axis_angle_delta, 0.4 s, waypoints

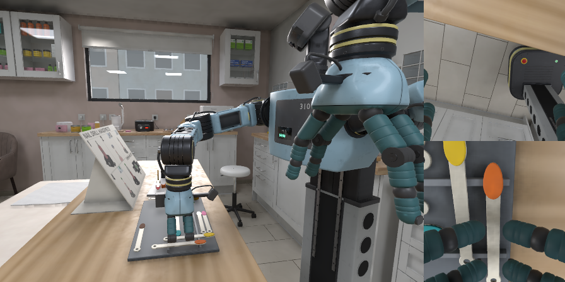R 496 29 27, -1 0 -100, 24 97 0, 12, tips 19 -14 109, 19 14 109, -19 14 109, -19 -14 109. L 392 350 256, 0 0 -100, 0 -100 0, 112, tips 19 66 131, 19 -66 131, -19 -66 131, -19 66 131. Base. Camera 640 509 336, -42 -90 -13, -91 42 1

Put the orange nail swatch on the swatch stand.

right position: 1.7 -0.6 -1.7; rotation: -0.04 -0.84 -0.55 0.8; gripper: 1.2; thumb: 0.0 0.0 0.0; index: 0.0 -0.1 0.0; middle: 0.0 0.0 0.0; ring: 0.0 0.1 0.0
left position: 0.0 0.0 0.0
base: 0.0 0.0 0.0
